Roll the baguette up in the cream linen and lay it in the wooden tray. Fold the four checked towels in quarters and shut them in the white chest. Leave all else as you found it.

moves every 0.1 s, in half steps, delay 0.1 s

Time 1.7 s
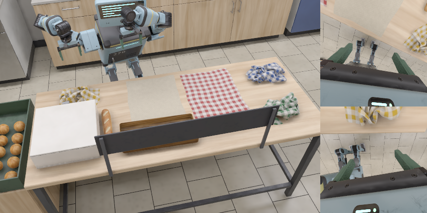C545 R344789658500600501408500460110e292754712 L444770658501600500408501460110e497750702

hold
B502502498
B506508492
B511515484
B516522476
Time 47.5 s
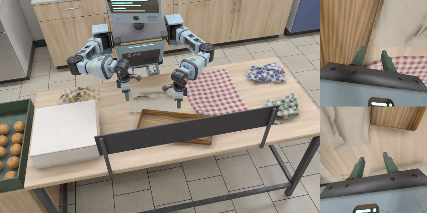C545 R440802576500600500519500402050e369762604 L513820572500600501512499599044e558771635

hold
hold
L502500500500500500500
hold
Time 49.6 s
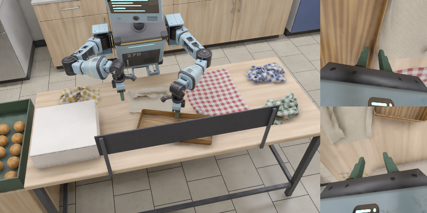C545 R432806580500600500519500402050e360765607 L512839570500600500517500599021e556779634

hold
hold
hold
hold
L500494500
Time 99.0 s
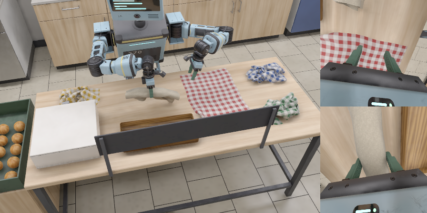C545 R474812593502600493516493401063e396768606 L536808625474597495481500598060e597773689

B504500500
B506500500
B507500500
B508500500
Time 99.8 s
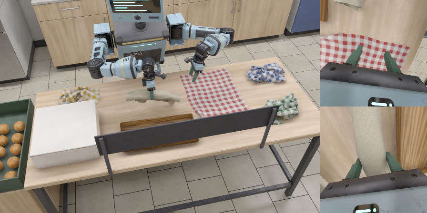C545 R475812588502600493516493401063e397768601 L537808621474597495481500598060e598773684

B510500500
B510500500
B509500500
B508500500
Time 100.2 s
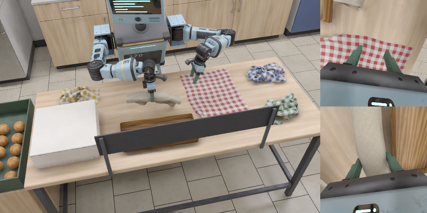C545 R476812583502600493516493401063e398768597 L538808616474597495481500598060e598773679

B507500500
B506500500
B504500500
B502500500
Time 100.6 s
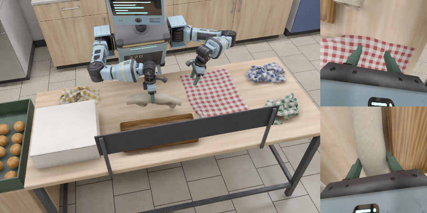C545 R477812580502600493516493401063e399768594 L538808613474597495481500598060e599773676

hold
B501500500
B503500500
B506500500
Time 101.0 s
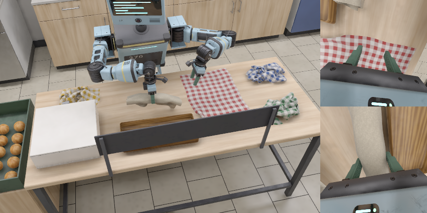C545 R477812579502600493516493401063e399768593 L539808612474597495481500598060e599773675

B508500500
B509500500
B509500500
B509500500
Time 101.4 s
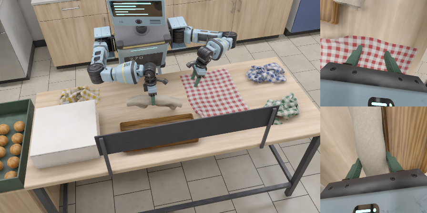C545 R477812576502600493516493401063e399768590 L539808609474597495481500598060e600773672

B509499500
B509499500
R500500500 B508500500
B506500500
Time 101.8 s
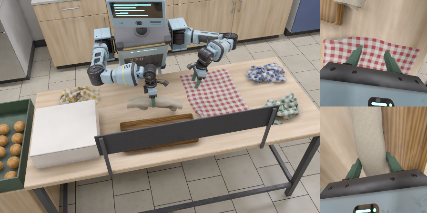C545 R478812572502600493516493401063e400768586 L540808605474597495481500598060e600773668

B503500500
hold
hold
hold
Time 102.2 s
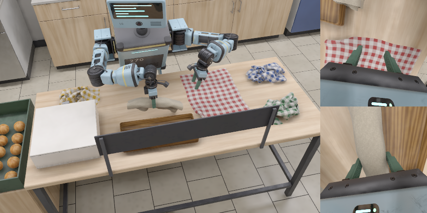C545 R478812571502600493516493401063e400768585 L540808604474597495481500598060e601773667

hold
R500500498
R501500490496500500500
R501500480494500500500
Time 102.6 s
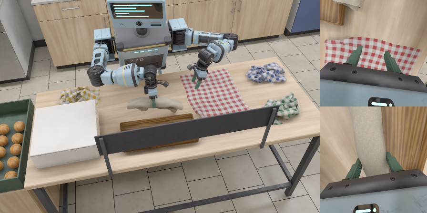C545 R478812571502600493516493401063e400768585 L540808604474597495481500598060e601773667

R504500466492500498500
R505500450492500498500
R507500438492500498500
R508500430492500500500
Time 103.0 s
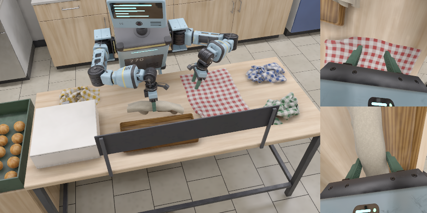C545 R479812562503599488515487402063e401768585 L540808604474597495481500598060e601773667

R508502426490500499500
R506502422490500497500e524498501
R506502422492500498500e528494504
R506502424490500497500
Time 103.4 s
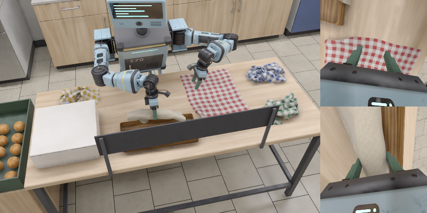C545 R481813546504598482515482403063e406768585 L540808604474597495481500598060e601773667

R508504432490500497500
R505506444490500497500
R504504458490500497500
R502504470492500500500
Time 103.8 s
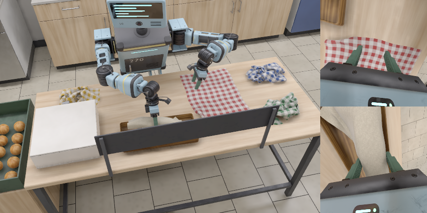C545 R482814532505597476515475404063e412768586 L540808604474597495481500598060e601773667

R501512484
R500518494
R498528498
R498534498
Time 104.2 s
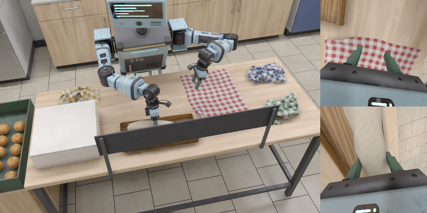C545 R482817529505596473515473405063e414770586 L540808604474597495481500598060e601773667

R498542498
R500540498
R500538498
R500536500e500512500
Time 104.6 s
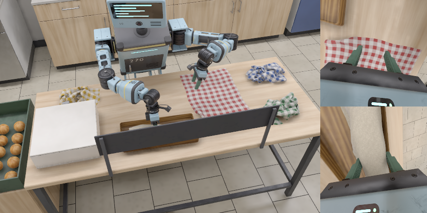C545 R482826529505596473515473405063e414774586 L540808604474597495481500598060e601773667

R500526500
R498516500
R498508500
R500502500
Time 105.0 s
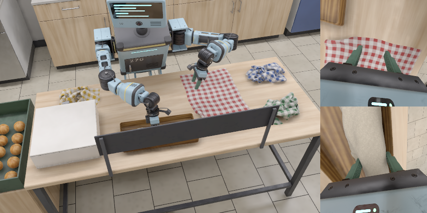C545 R482832528505596473515473405063e414777586 L540808604474597495481500598060e601772667

hold
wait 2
R500504504502500500500
R499508510504500500500
R497514514506500500500
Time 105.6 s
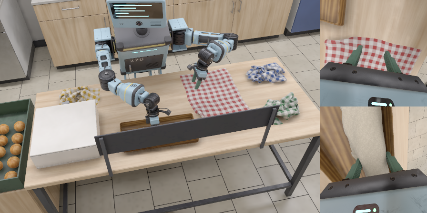C545 R482832529505597474515474405063e414777586 L540808604474597495481500598060e601772667

R497518518506500500500
R497518520506500502500
R497516522506500502500
R497514522506500502500
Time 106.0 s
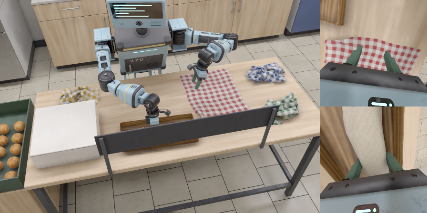C545 R481836533504598478515478404063e412779586 L540808604474597495481500598060e601772667

R497512522508500500500
R497508522508500500500
R495508524508500502500
R497508524510500503500
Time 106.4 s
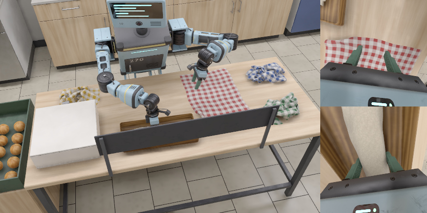C545 R480838538503599484516483403063e411781586 L540808604474597495481500598060e601772667

R497508520510500503500
R497506516508500502500
R497504512506500500500
R500502506504500500500
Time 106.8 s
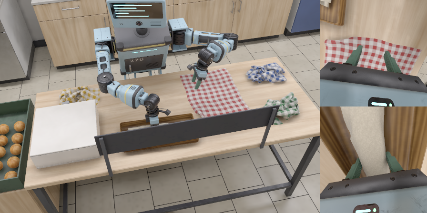C545 R479840542502599490516490402063e411782586 L540808604474597495481500598060e601772667

hold
hold
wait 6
R500500500500500500521
hold
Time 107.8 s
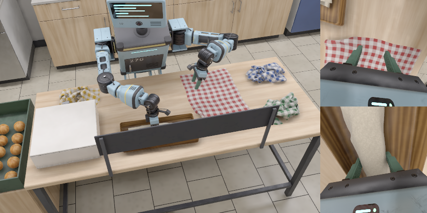C545 R479840542502600491516491402063e411782586 L540808604474597495481500598060e601772667

hold
hold
R500498500
R500492500
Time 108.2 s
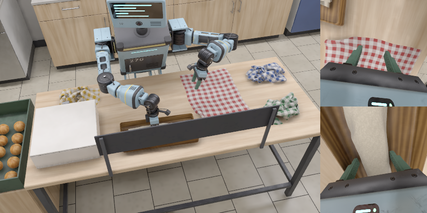C545 R479840542502600491516491402084e411782586 L540808604474597495481500598060e601772667

R500482500
R500470502
R500462504
R500458504e496472498
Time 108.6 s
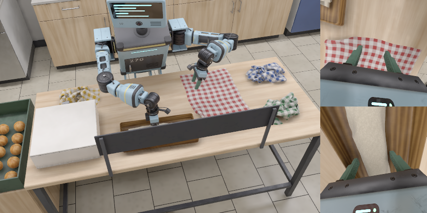C545 R479837542502600491516491402084e411780586 L540808604474597495481500598060e601772667

R498456504
R498454504
R494452506500502500500
R481450511500506500500
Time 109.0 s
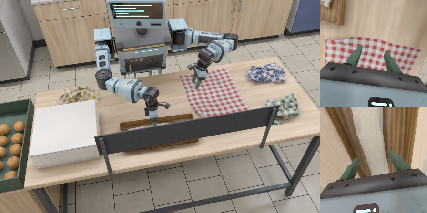C545 R479828543502600491516491402084e410775585 L540808604474597495481500598060e601773667

R465446516500508498500
R447440519502510498500
R437440521502510500500e434466500
R435444522502508500500
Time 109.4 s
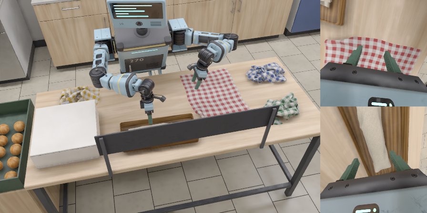C545 R474816546502600491511491401084e401770584 L540808604474597495481500598060e601773667

R443454519500508500500
R457468514500510500500
R476480507
R490494503502502500500
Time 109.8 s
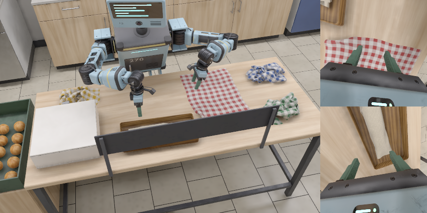C545 R460804550502600490503490401084e388764585 L540808604474597495481500598060e601772667

hold
R500500500
hold
B500499500
B499495500
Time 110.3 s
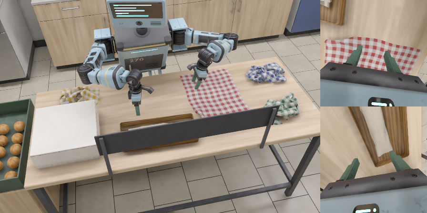C545 R458803550502600491502491400084e387764586 L540808604474597495481500598060e601772667

B497489500
B496483500
B494478500
B493474500
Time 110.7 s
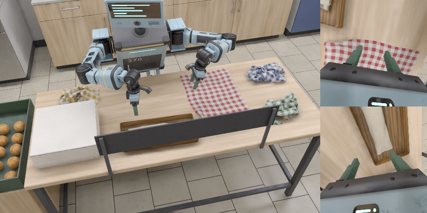C545 R454803551501600491502491400084e383764586 L536808604474596495481500598060e596772667

B492470500
B492468500
B491465500
B490464500
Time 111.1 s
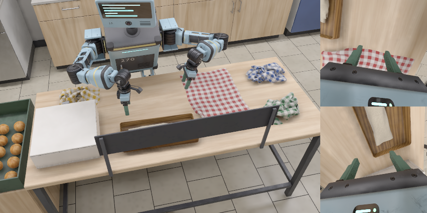C545 R443803551502600491502491400084e370764587 L525808605474597495481500598060e583772668

B490464500
B491465500
B491467500
B492470500
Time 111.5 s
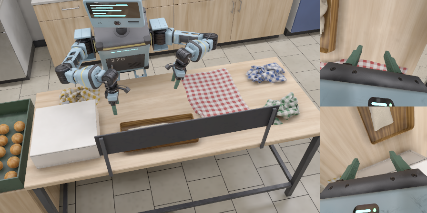C545 R425803553502600491502491400084e354764588 L506808606474597495481500598060e567772669

B493473500
B494476500
B495482500
B497487500
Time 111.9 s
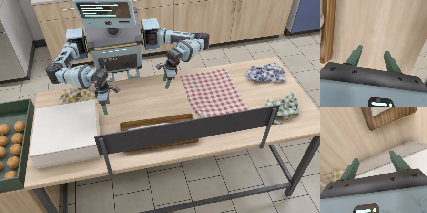C545 R413803553502600491502491400084e341764589 L495808607474597495481500598060e554772670

B498493500
hold
hold
R496500504500514498497
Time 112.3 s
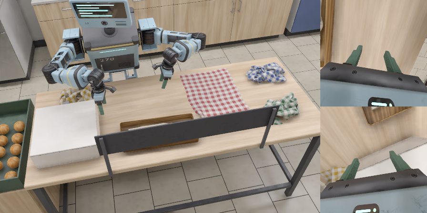C545 R408803554502600491502491400084e337764589 L490808607475597495481500598060e551772670

R488500505498528494500
R475500511498532494500
R465500518498532494497
R455498524498534494500
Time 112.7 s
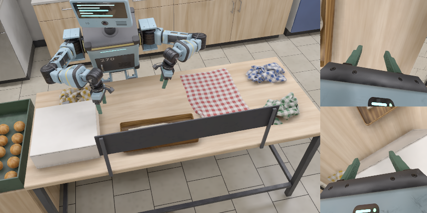C545 R407803555503599490488490401081e333765589 L490808607474597495481500598060e551772670

R447498525498534494500
R438500529498532494500
R432500534498532494497
R428498536498532494500e420498534
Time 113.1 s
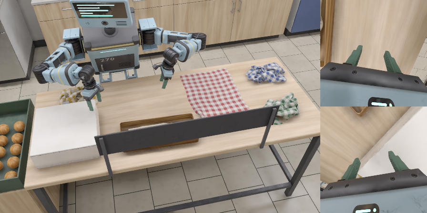C545 R394803560505599487461490409078e320766593 L490808607474597495481500598060e551772670

R424498538500532494497
R422498538500532494500
R420500538498532494500
R420500540498534494500
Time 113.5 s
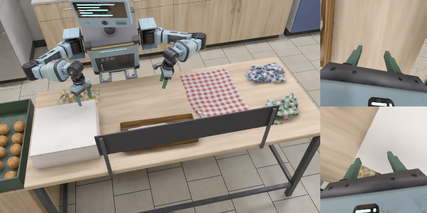C545 R378802568506598484439491421072e302767601 L490808607474597495481500598060e551772671

R422498540500534494497
R428500536500532494500
R430500532498532494497
R436498531498532494500
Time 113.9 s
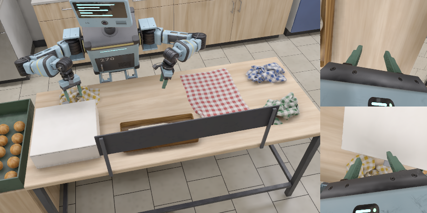C545 R361802577507598480421493439069e287769614 L490808607474597495481500598060e551772671

R442498527498532494500
R451500523498532494500
R461500518498532494497
R473500513500534494500
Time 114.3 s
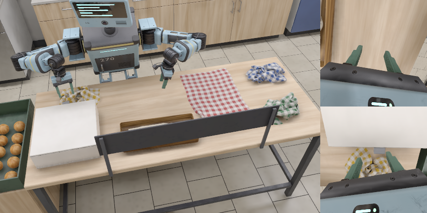C545 R348802583506597477408496461066e276770627 L490808607474597495481500598060e551772670

R484500507500530494500
R492500504498518496500
hold
hold
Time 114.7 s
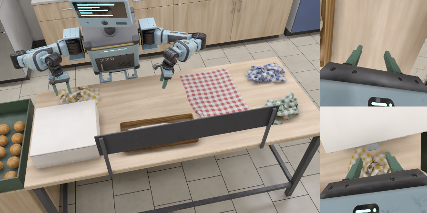C545 R344802584505597475402500480063e274770632 L490808607474597495481500598060e551772670

hold
R500508496
R500518492
R503530486
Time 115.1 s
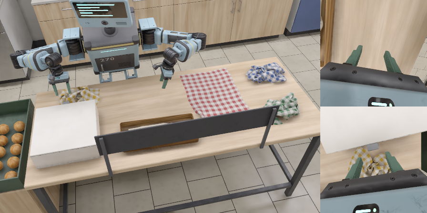C545 R344802584505596474402500480063e274770632 L490808607474597495481500598060e551772670

R503538484
R503542482
R503542484
R503534486500502500500
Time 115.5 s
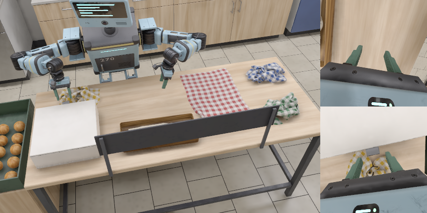C545 R344810581505597474402500480063e274773631 L490808607474597495481500598060e551772670

R501524490
R500510496500500500500
R500504500
hold
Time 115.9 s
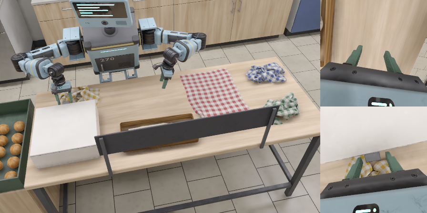C545 R345816579505597475402500481063e274774631 L490808607474597495481500598060e551772670

hold
R500500500500500500494
hold
R500498500500500500494
R500498500500500500494
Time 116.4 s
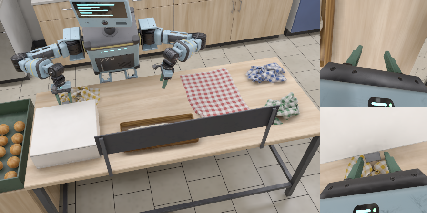C545 R345816579505597475402500481057e274774631 L490808607474597495481500598060e551772670

R500500500500500500494
R500500500500500500494
R500500500500500500494
R500500500500500500494
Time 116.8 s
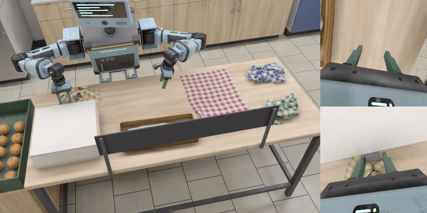C545 R345816579505597475402500481045e274774631 L490808607474597495481500598060e551772670

R500500500500500500494
hold
hold
R498500500500500500494
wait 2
R498488498496500500500
R498476498494500500500
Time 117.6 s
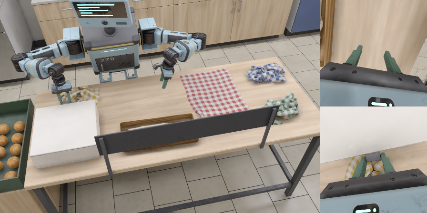C545 R345816579505597475402500481040e274774630 L490808607474597495481500598060e551772670

R498466498490500499500
R498466496490500497500
R498466496490500497500
R498466496490500497500e494486508
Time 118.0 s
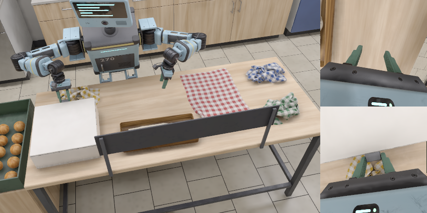C545 R345811579505595471402499481040e274773631 L490808607474597495481500598060e551772670

R498466494490500497500
R498466494490500497500
R498466492488500497500
R498466492488500497500
